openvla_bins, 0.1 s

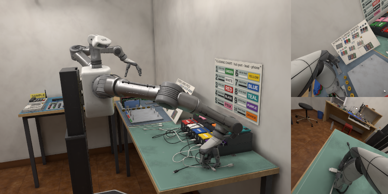R 318 342 1167, 17 98 11, -98 18 -5, 6, tips 17 34 122, 18 66 123, 7 47 80, -11 44 71. L -104 -182 2001, 5 97 24, -97 11 -22, 104, tips 9 10 133, 25 -112 135, 6 -113 135, -11 -113 131. Base. Camera 633, -5 -97 -24

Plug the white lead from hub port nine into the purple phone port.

128 128 128 128 128 128 15 128 129 128 128 128 128 128 128 128 128 128 128 128 128 128 128 128 128 255 128 128 128 128 128 128 128 128 128 128 128 128 128 128 128
